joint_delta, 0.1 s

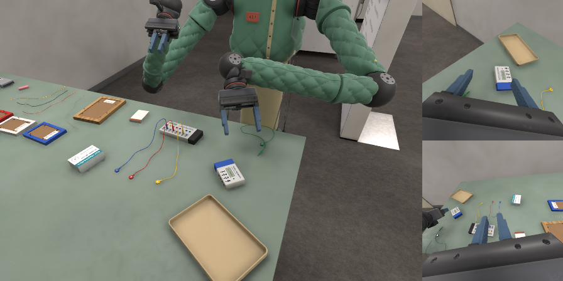R joints 33 33 -10 140 -152 97 26, 690 -272 1071, 88 9 -46, 13 -99 5, 20. L joints 67 27 -70 108 -164 106 84, 858 73 919, 73 35 -58, 43 -90 -1, 84. Torso joints 576. Camera 1445 188 1352, -73 -27 -62, -32 95 -3

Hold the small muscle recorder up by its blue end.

R524515465493471523570500 L541444430432523541598500
